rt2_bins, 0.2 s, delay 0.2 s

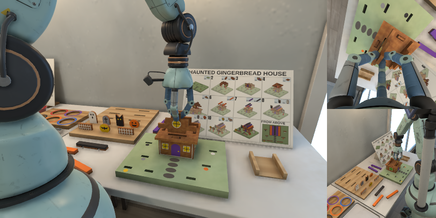R 292 -207 160, -7 0 -100, 100 0 -7, 7, tips 0 -14 146, 8 6 144, -8 6 144. Base. Camera -217 -313 373, 90 26 -34, 27 -96 -2

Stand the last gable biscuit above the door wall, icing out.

0 128 128 125 128 130 128 255 128 128 128 128 128 128 128 128 128 128 128 128
